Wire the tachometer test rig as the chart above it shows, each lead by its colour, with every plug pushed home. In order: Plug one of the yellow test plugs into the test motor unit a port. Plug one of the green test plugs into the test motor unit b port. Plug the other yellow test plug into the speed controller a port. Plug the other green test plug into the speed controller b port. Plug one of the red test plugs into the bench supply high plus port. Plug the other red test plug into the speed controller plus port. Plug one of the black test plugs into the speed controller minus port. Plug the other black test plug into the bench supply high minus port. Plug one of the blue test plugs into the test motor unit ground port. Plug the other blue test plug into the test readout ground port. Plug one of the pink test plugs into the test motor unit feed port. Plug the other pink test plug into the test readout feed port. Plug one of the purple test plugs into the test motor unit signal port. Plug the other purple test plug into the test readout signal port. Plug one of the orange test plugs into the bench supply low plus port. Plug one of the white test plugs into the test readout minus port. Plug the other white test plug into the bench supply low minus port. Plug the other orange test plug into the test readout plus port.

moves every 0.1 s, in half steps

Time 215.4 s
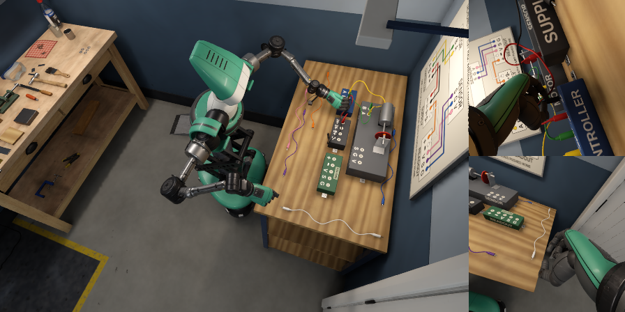C560 R501778366513594532590502457009t518530606i518564608m507543574r490540566l478539559e401775373 L622816509592537515481507598000t509462605i518445609m506455563r490457556l478459552e528777592

L502506504
L504500505
hold
hold
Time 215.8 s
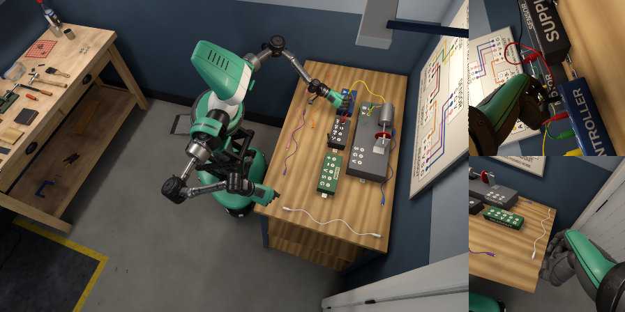C560 R502778366513594532590502457009t518530606i518564608m507543574r490540566l478539559e401775373 L623815509591538515481507598000t512462606i519446609m506455563r490457556l478459552e527776592

hold
hold
hold
L499510504
L501512506
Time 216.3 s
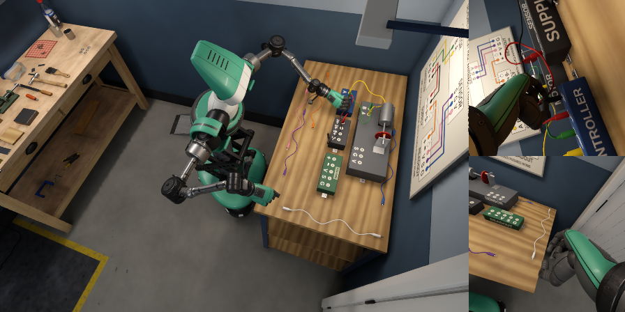C560 R502778366513594532590502457009t518530606i518564608m507543574r490540566l478539559e401775373 L622814509591538515481507598000t513462606i519446609m506455563r490457556l478459552e527776592

L501516506
L501520506
L501526506
L501530506
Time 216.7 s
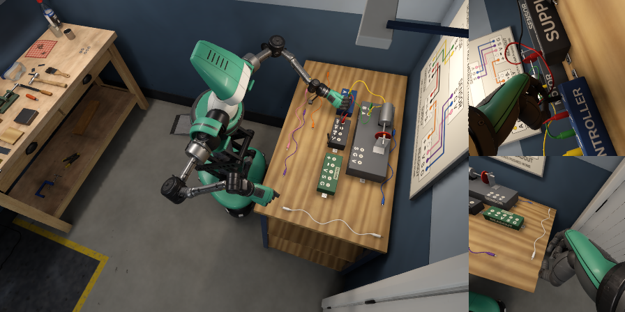C560 R501778366513594532590502457009t518530606i518564608m507543574r490540566l478539559e401775373 L622815509591538515481507598000t513462605i519445609m506455563r490457556l478459552e527777592

L501536506
L501540506
L500538503
L502540504
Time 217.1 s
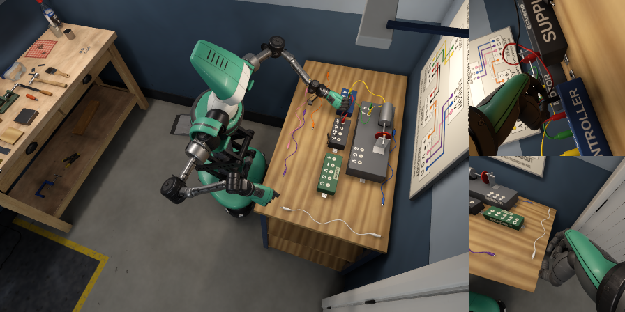C560 R501777367513594532590502457009t518530606i518564608m507543574r490540566l478539559e401775373 L622816509592537515481507598000t511462606i519445609m506455563r490457556l478459552e527778592

L503540502
L506538502
L505536506
L503536510
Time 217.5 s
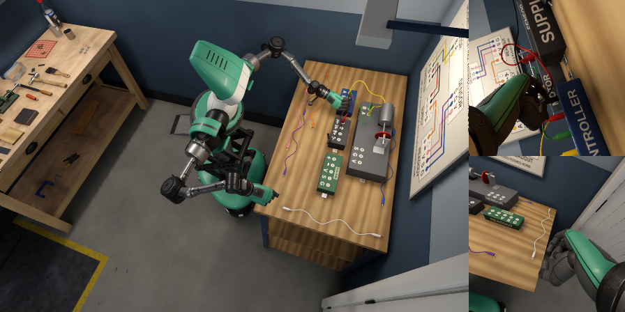C560 R501777367513594532590502457009t518530606i518564608m507543574r490540566l478539559e401775373 L623817509592537515481507598000t508462605i519445609m506455563r490457556l478459552e528778592

L499534509
L495534506
L496534502
L498534499
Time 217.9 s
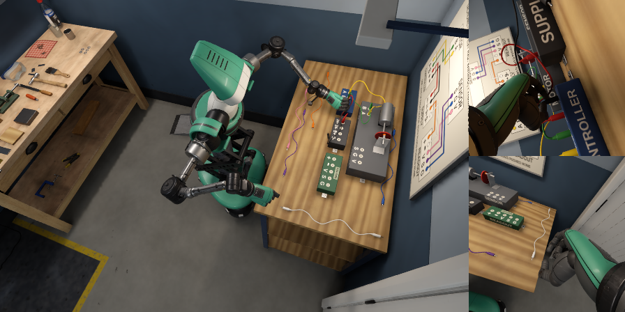C560 R501778366513594532590502457009t518530606i518564608m507543574r490540566l478539559e401775373 L622817509592537515481507598000t508462605i518445609m506455563r490457556l478459552e527778592

L500534500
L502530504
L501512506
L501494506
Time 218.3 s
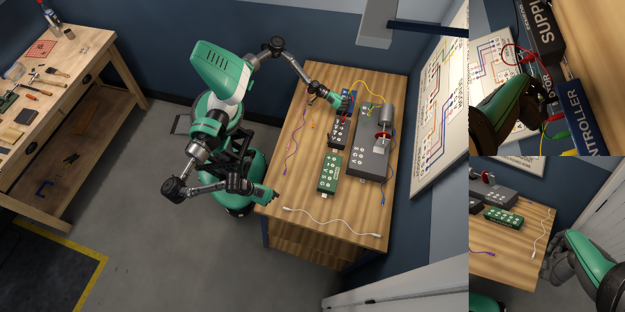C560 R501778366513594532590502457009t518530606i518564608m507543574r490540566l478539559e401775373 L622817509591538515481507598000t509462605i518445609m506455563r490457556l478459552e527778592

L502492504
L500494503
hold
hold
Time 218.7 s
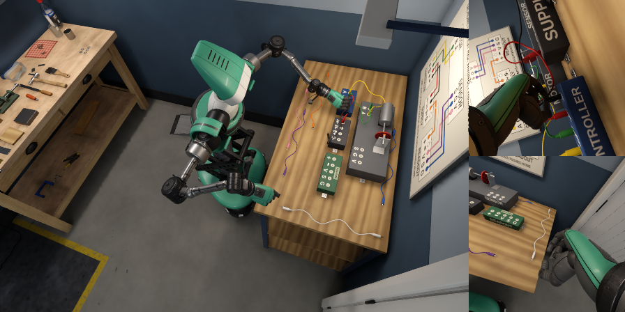C560 R502777367513594532590502457009t518530606i518564608m507543574r490540566l478539559e401775373 L623815510591538516480506598000t515462606i519446609m506455563r490457556l478459552e527777592

hold
L497506500
L497508500
L497512500
L497518500
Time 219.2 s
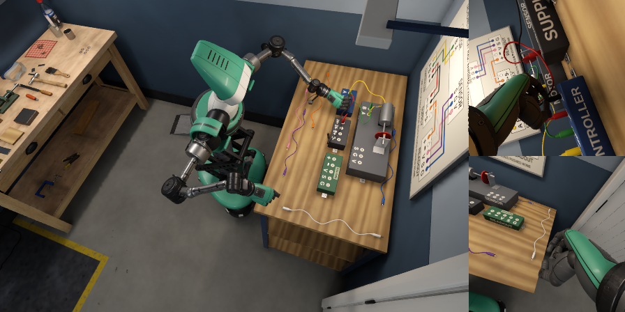C560 R502777367513594532590502457009t518530606i518564608m507543574r490540566l478539559e401775373 L623815510591538516480507598000t515462606i519446609m506455563r490457556l478459552e527777592

L497522500500500503500
L497528500
L497534500e502504497
L497538500e504506495
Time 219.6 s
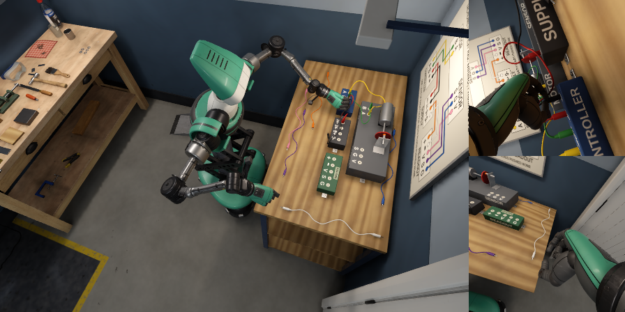C560 R501777367513594532590502457009t518530606i518564608m507543574r490540566l478539559e401775373 L623816509591537516480507598000t513462606i519445609m506455563r490457556l478459552e527777592

L499544502e504508495
L499548502e505508496
L502548501e505508496
L504540501e504510495
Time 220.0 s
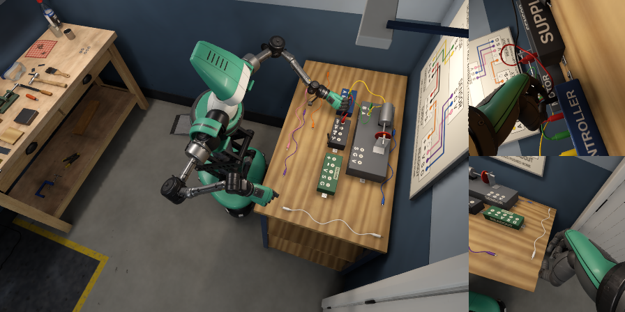C560 R501778367513594532590502457009t518530606i518564608m507543574r490540566l478539559e401775373 L622817509591537515480507598000t506462604i519445609m506455563r490457556l478459552e528777592

L506536505
L503536510
L499536509
L495536506
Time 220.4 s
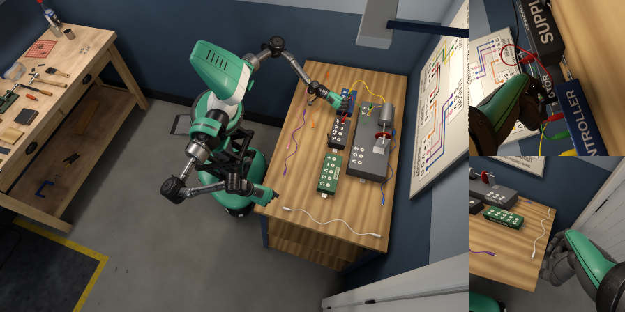C560 R501778366513594532590502457009t518530606i518564608m507543574r490540566l478539559e401775373 L622817509591537515481507598000t506462604i518445610m506455563r490457556l478459552e528777592

L497536500
L498536499
L500536500
L502532504
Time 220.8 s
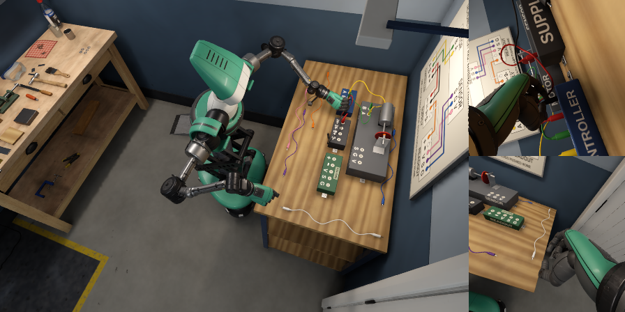C560 R501777367513594532590502457009t518530606i518564608m507543574r490540566l478539559e401775373 L622817509591537516480507598000t506462605i518445610m506455563r490457556l478459552e528778592

L502512504
L502492504
L500488503
hold
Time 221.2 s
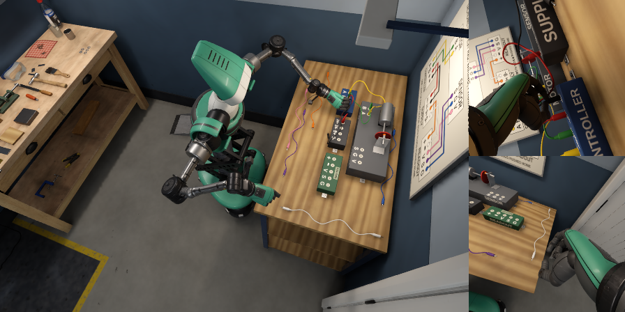C560 R502778366513594532590502457009t518530606i518564608m507543574r490540566l478539559e401775373 L623816509591539515481506598000t512463606i519446609m506455563r490457556l478459552e527776592

hold
hold
hold
R515506516500502500500 Lt504488494l500500499
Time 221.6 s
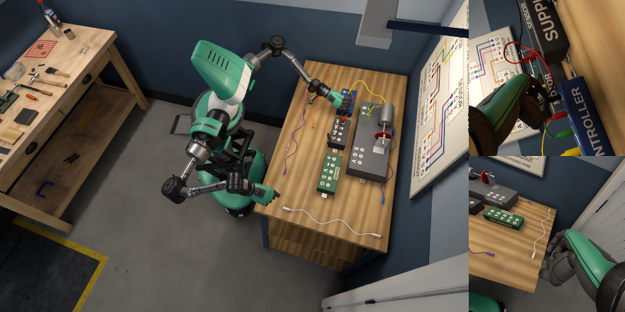C560 R502778367513594532590502457009t518530606i518564608m507543574r490540566l478539559e401775373 L623815509591539516480507598000t515462606i519446609m506455563r490457556l478459552e527776592

R532512534500506500500 L494502501t504492496i502508494m500500502r500501501l501500501
R553518553502508501500 L486498499t503499499i500500497m500502504r500502505l500500502
R564522564500510500500 L471492496t503505500i500494498m500501509r500501506l501501504
R571524572500510500500 L453480490t502506501i499494498m500501509r500501505
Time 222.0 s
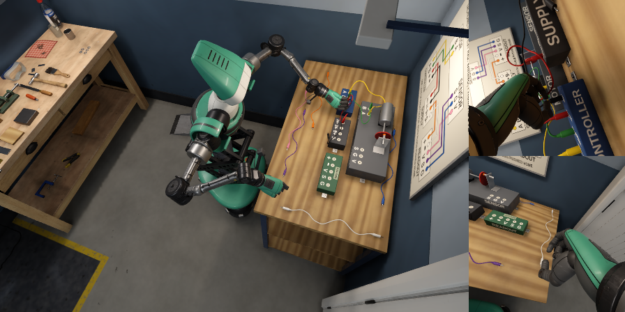C560 R514781378514594531588503452009t518530606i518564608m507543574r490540566l478539559e407773371 L619814509591539516480506598000t517464606i519442607m506457569r490459561l478459554e526776593

R570524573500512500500 L443466490499498502500t501503501i500497500r500500502l500501503
R572526575500512500500 L442460498499496504500t500505500i499495500m500500502r500500502
R573526573500512500500 L449462505499492512500m500499501r500500502l500500502
R575526574500510500500 L461466516497486520500r500500502
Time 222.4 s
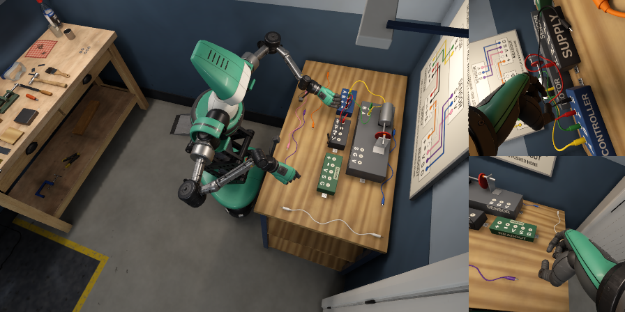C560 R529787394516594530583503445009t518530606i518564608m507543574r490540566l478539559e422770366 L607806509588544519476506597007t517469606i518437608m506457574r490459564l478460557e522774597

R575524574500510500500 L471472523494482525500r500500502l501500502
R572526575500512500500e601486497 L476476530493480527500
R572524575501512498500e602486505 L479478532493480530500r500501501
R573524573501512498500e602486513 L479478532492480529500r500501501l500501501
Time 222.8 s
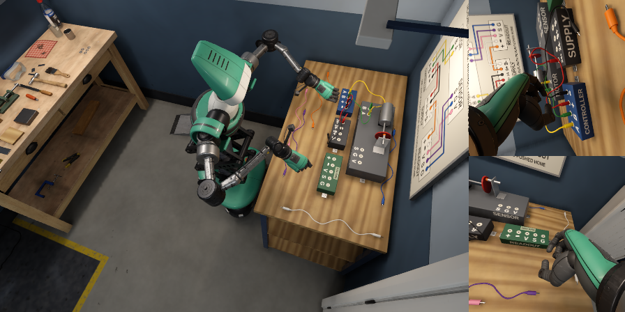C560 R545792410519594529579503438009t518530606i518564608m507543574r490540566l478539559e443767365 L601802515574562527462505592009t517470606i518436608m506456574r490459566l479460559e519772599

R573524573500512500500 L479478532490480527500
R573524573498510499500 L479476532489478529500
R572526575500510500500 L478480533489478529500
R573526576501512498500 L479478532487478528500
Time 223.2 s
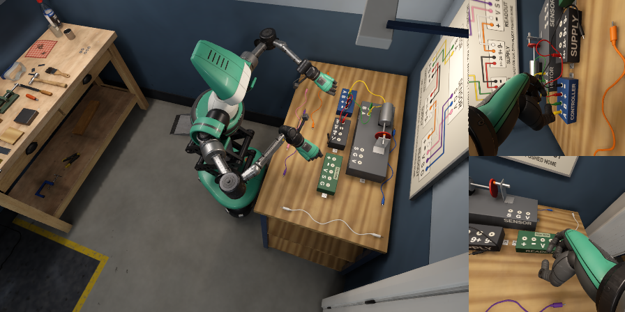C560 R560797425521594527574503432009t518530606i518564608m507543574r490540566l478539559e465766372 L596798522555578531447503585009t517470606i518436608m506456574r490460566l478461559e517770601

R575524574501512498500e598492556 L479478532486480527500
R573524573500510500500 L479476532484480525500
R572522575500510500500 L478478533484478525500
R572524575500512500500 L478478533482478524500
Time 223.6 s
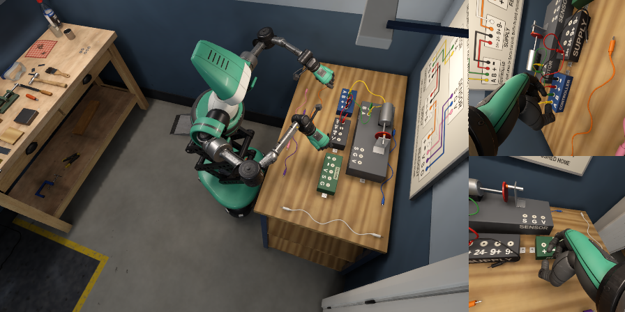C560 R576802441522594525568503427009t518530606i518564608m507543574r490540566l478539559e485766385 L590794529535589528435502576009t517470606i518436608m506456574r490460566l478461559e514769603

R571526572501512498500 L479478532482478524500
R566530566500510497500e561506576 L479478532481478523500
R556530556498508499500 L478478533480478520500
R537528537500506500500 L478478533480480520500
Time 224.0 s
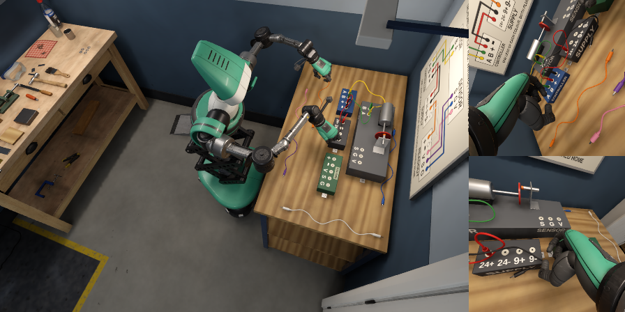C560 R589808454524594523563503422009t518530606i518564608m507543574r490540566l478539559e499767401 L585790535517597518424502564009t517470606i518436608m506456574r490460566l478461559e511770605

R520526520 L478478533479480522500
R508514506501502498500 L478478531477478521500
R502504501 L478478531477478518500
L478478533475478517500
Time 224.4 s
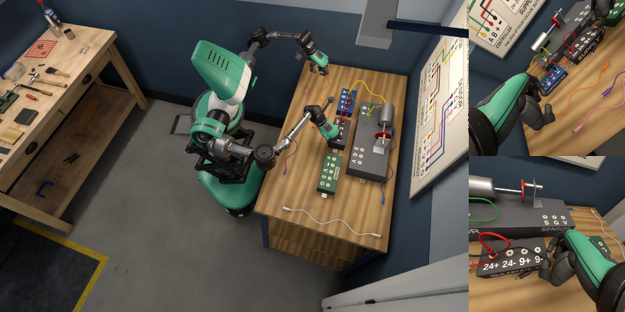C560 R591811456525594523562503422009t518530606i518564608m507543574r490540566l478539559e501769405 L580785541502600502414500552009t517470606i518436608m506456574r490460566l478461559e506771608

L478480533475478517500
L478478533475478517500
L478478533475478514500
L479480532475478514500e469518512
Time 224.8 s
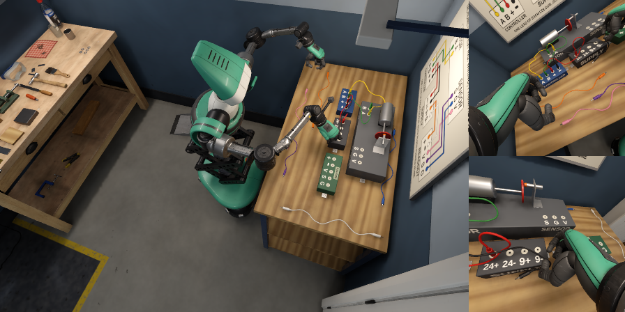C560 R591811456525594523562503422009t518530606i518564608m507543574r490540566l478539559e501769405 L575781548492598483407499537009t517470606i518436608m506456574r490460566l478461559e499774611

L479480529476480512500e473520510
L482484524479484509500e477520508
Re499492502 L486486519482486507500
Le489504505
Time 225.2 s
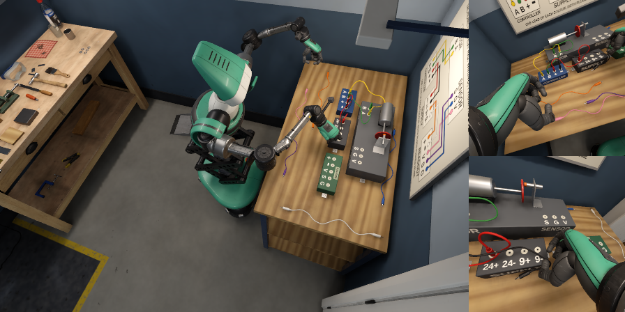C560 R591811456525594523562503422009t518530606i518564608m507543574r490540566l478539559e501769405 L571777552489594468404498527009t517470606i518436608m506456574r490460566l478461559e493777612

L498496503
L500502500
hold
hold
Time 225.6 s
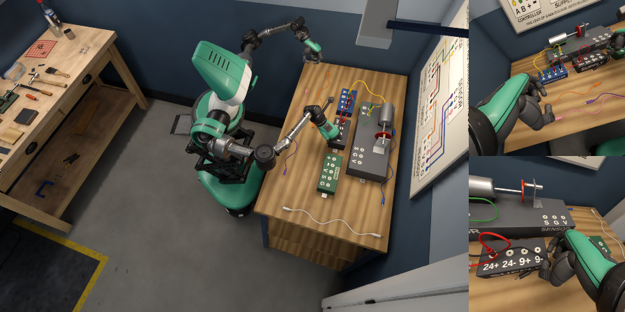C560 R591811456525594523562503422009t518530606i518564608m507543574r490540566l478539559e501769405 L571778552488594468404497527009t517470606i518436608m506456574r490460566l478461559e493777613

hold
hold
R500500500
R503504500
R506512499
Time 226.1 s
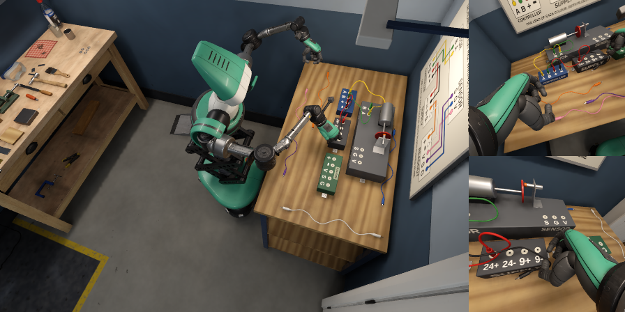C560 R591811456525594523562503422009t518530606i518564608m507543574r490540566l478539559e501769405 L571778552489594468404497527009t517470606i518436608m506456574r490460566l478461559e493777612

R507522498
R507528498
R506530499
R504528498
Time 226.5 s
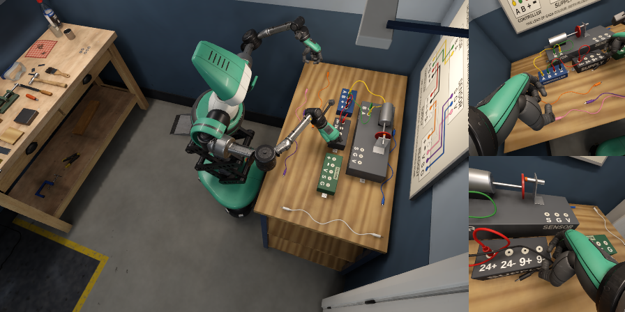C560 R592817456525594523562503422009t518530606i518564608m507543574r490540566l478539559e501772405 L571778552489594468404497527009t517470606i518436608m506456574r490460566l478461559e493777612

R501524498
R501516498
R500508500
R500504500
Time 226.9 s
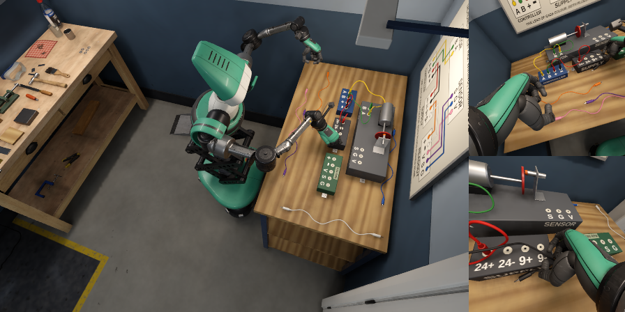C560 R593820455525594523562503422009t518530606i518564608m507543574r490540566l478539559e502774405 L571778552489594468404497527009t517470606i518436608m506456574r490460566l478461559e493777612

hold
hold
Rt499505500i500495500
hold
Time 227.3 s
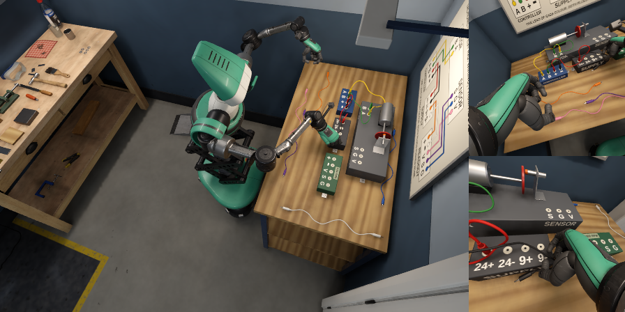C560 R593821455525594523562503422006t517532606i518562608m507543574r490540566l478539559e502774405 L571778552489594468404497527009t517470606i518436608m506456574r490460566l478461559e493777612

Rt500504500i501495500
Ri501495500
Rt500501500i500495500
Rt500502500i500495500
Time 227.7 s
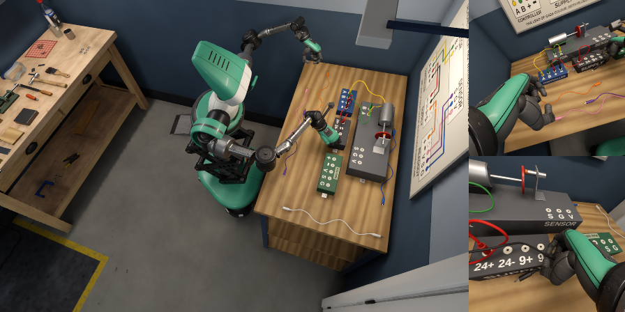C560 R593821455525594523562503422000t517535606i519556608m507543574r490540566l478539559e502774405 L571778552489594468404497527009t517470606i518436608m506456574r490460566l478461559e493777612

Rt500503500i500495500
Rt500503500
Rt500503500i501495499
Rt500503500i501495498
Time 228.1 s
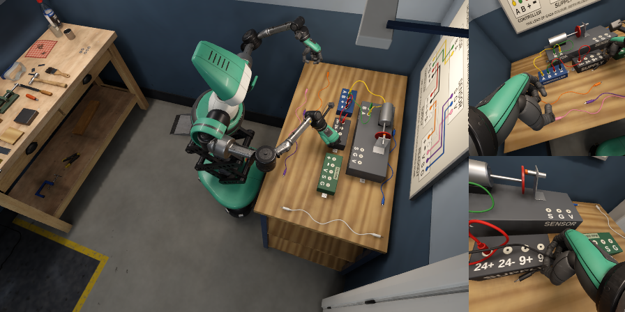C560 R593821455525594523562503422000t517537607i519552609m507543574r490540566l478539559e502774405 L571778552489594468404497527009t517470606i518436608m506456574r490460566l478461559e493777612

Rt500505500i501495498
Rt500502499i500497498
Rt501505497i501494496m500500498r500500499l501500499
Rt501508495i502491494m500500497r500500497l501500497
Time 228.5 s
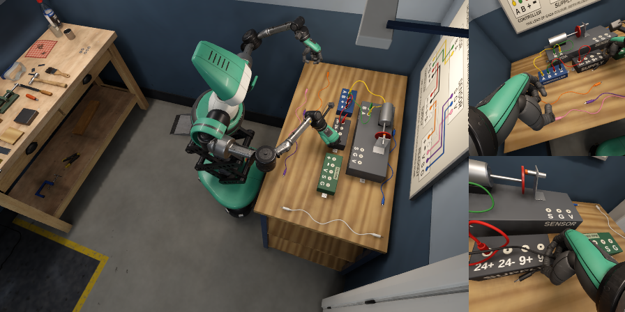C560 R593821455525594523562503422000t518537607i519552609m507543573r490540565l479539559e502774405 L571778552489594468404497527009t517470606i518436608m506456574r490460566l478461559e493777612

Rt501509495i502491494m500500497
Rm500500497r500500497
Rm500500497r500500497l501501498
Rm500500497l501501498
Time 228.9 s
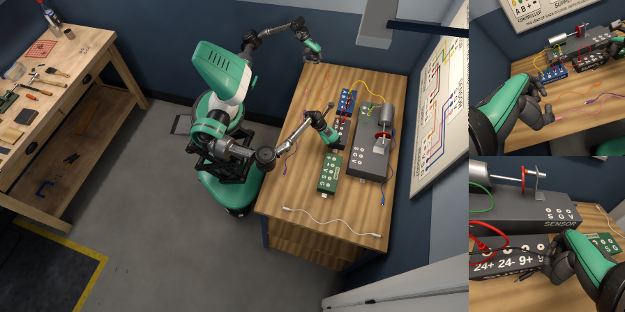C560 R593821455525594523562503422000t518538606i519552608m507543569r490540561l479540555e502774405 L571778552489594468404497527009t517470606i518436608m506456574r490460566l478461559e493777612

Rm500500497r500500497l500501498
Rm500500497r500501497l500500498
Rm500500497l500500498
Rm500500497r500501497l500501498
Rl500501498
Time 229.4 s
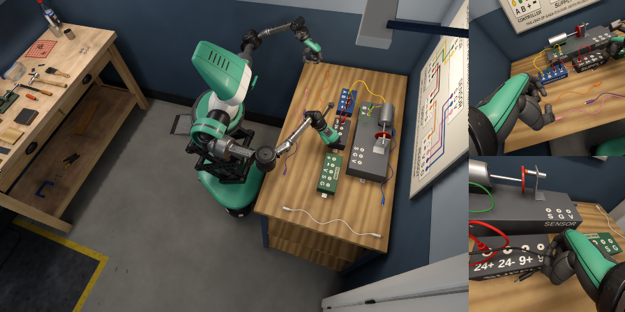C560 R593821455525594523562503422000t518538606i519552608m507543565r490541558l479540553e502774405 L571778552489594468404497527009t517470606i518436608m506456574r490460566l478461559e493777612

R497496500m500501498r500501498
R493490502l500501499
R485486507r500501499e497486498
R476484510m500501499r500502499 Le500500500
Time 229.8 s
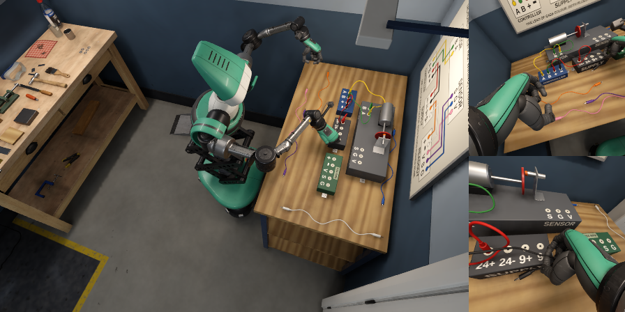C560 R591819456525594523562503422000t518538606i519552608m507544563r490542556l478542551e501773405 L571778552488594468404497527009t517470606i518436608m506456574r490460566l478461559e493777613

R465484511
R455494514
R454494516
R455502517e491494489
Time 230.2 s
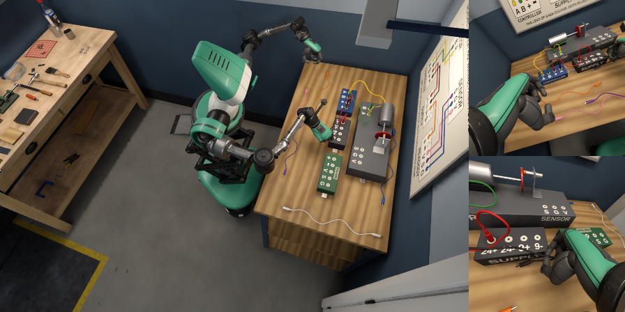C560 R583817459526594523562503422000t518538606i519552608m507545563r490543556l478542551e499772402 L571778552489594468404497527009t517470606i518436608m506456574r490460566l478461559e493777612

R459506515 Le500500500
R466508512
R471512509
R481506506
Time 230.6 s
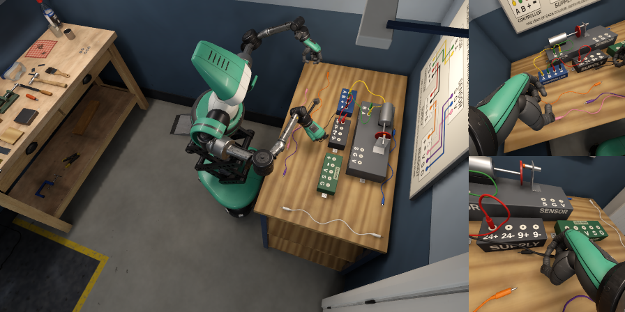C560 R576819462525594524562503422000t518538606i519552608m507545563r490543556l478542551e498772400 L571778552489594468404497527009t517470606i518436608m506456574r490460566l478461559e493777612

R486506505
hold
hold
hold
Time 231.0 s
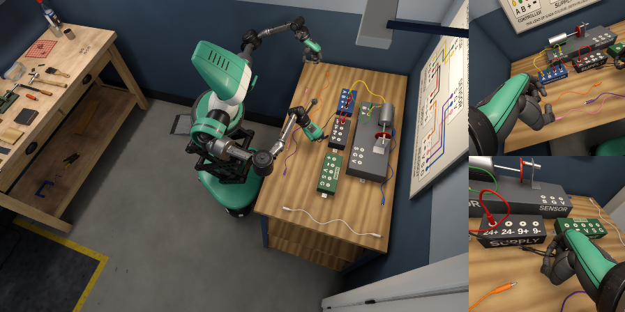C560 R574820462525594524562503422000t518538606i519552608m507545563r490543556l478542551e498773399 L571778552489594468404497527009t517470606i518436608m506456574r490460566l478461559e493777612

hold
hold
R496492502
R492486504
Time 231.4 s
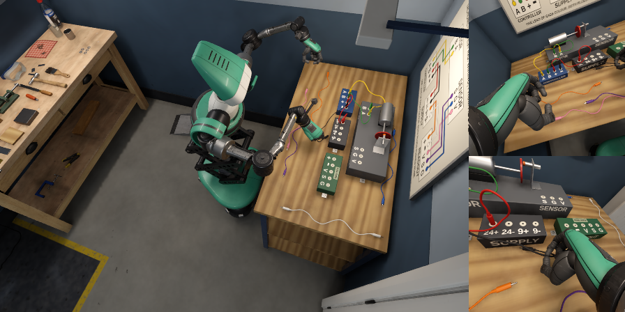C560 R573819463525594524562503422000t518538606i519552608m507545563r490543556l478542551e498772399 L571778552489594468404497527009t517470606i518436608m506456574r490460566l478461559e493777612

R487482508
R482480511
R477484515e499486502
R473492517
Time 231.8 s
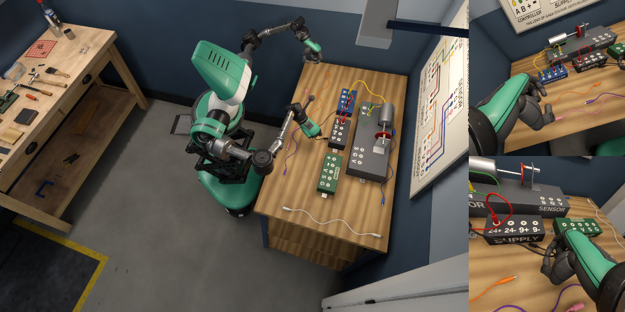C560 R570816465525594524562503422000t518538606i519552608m507545563r490543556l478542551e498770400 L571777552489594468404497527009t517470606i518436608m506456574r490460566l478461559e493777613

R470498520
R470502520
R475508517
R479514512
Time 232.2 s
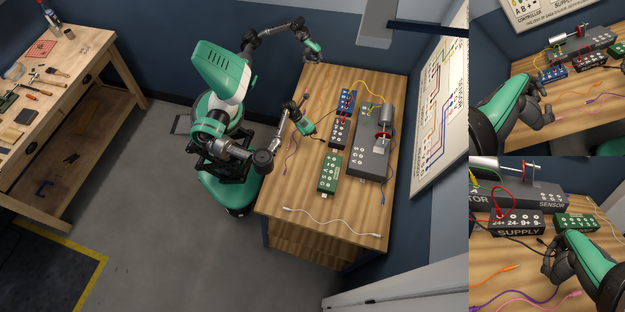C560 R564817469525594524562503422000t518538606i519552608m507545563r490543556l478542551e498770400 L571778552488594468404497527009t517470606i518436608m506456574r490460566l478461559e493777613

R487520508
R494524505
R496526502
R496524502
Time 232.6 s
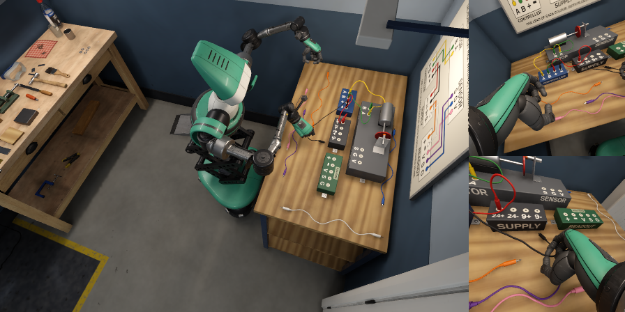C560 R562822470525594524562503422000t518538606i519552608m507545563r490543556l478542551e499773401 L571778552489594468404497527009t517470606i518436608m506456574r490460566l478461559e493777613

R497522500
R497516500
R498508499498500499500e500496500
hold
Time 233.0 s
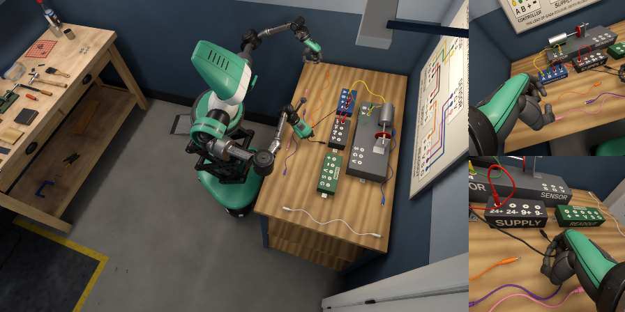C560 R562825470526594523562502422000t518538606i519552608m507545563r490543556l478542551e499774401 L571778552489594468404497527009t517470606i518436608m506456574r490460566l478461559e493777613

R500498500
hold
hold
R497506500
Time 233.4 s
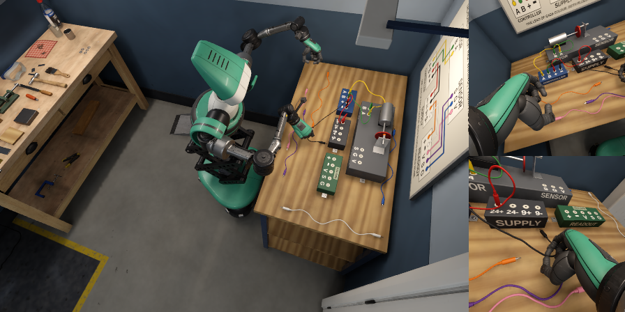C560 R562825470526594523562502422000t518538606i519552608m507545563r490543556l478542551e499774401 L571778552489594468404497527009t517470606i518436608m506456574r490460566l478461559e493777613

R495514504
R492522507
R492524507
R494522505
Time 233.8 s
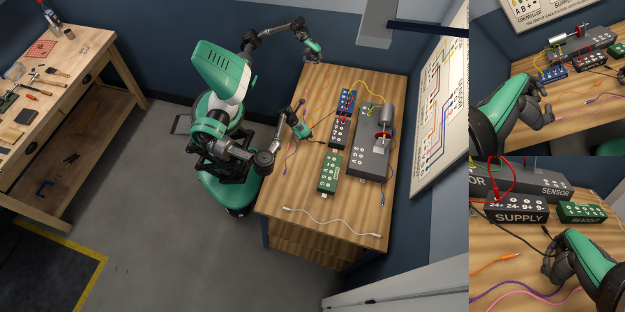C560 R561830471526594523562502422000t518538606i519552608m507545563r490543556l478542551e499776402 L571778552489594468404497527009t517470606i518436608m506456574r490460566l478461559e493777613

R493518502
R496510502t500504497i501496496m500499503r499499502l500499501
R497502500t500497499i500505499m499498507r500498505l501499503
Rt500493501i499512500r500496507l501497506
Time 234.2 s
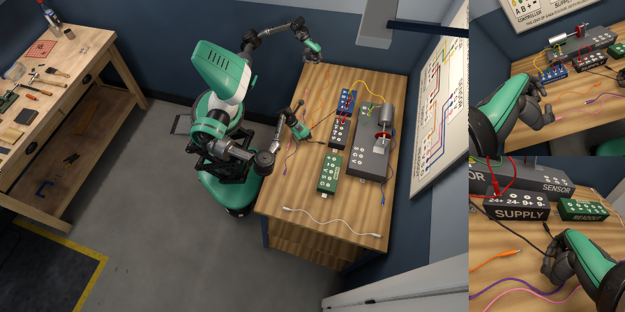C560 R560831472525594523562502422000t518537605i519554607m506543567r490542559l478541553e499777402 L571778552489594468404497527009t517470606i518436608m506456574r490460566l478461559e493777613

Rt500491502i498513501r500498508l501498507
Rt500493501m500500502
Rt500497500i499503500m500500505
Rl500500501
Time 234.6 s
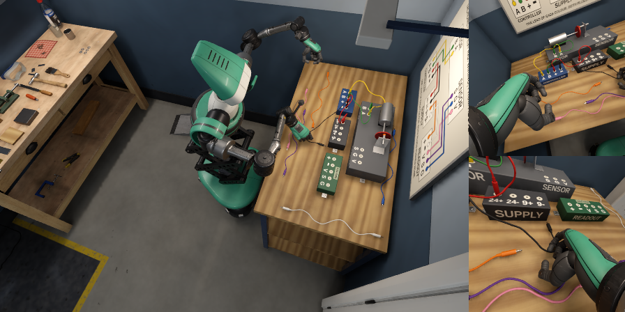C560 R560831471526594523562502422010t518529607i517565608m506543571r490540565l479539559e499777402 L571778552489594468404497527009t517470606i518436608m506456574r490460566l478461559e493777613

R500496500i500499500m500500502r500500501
R500488500m500501501
R500478500
R501468498500504500500
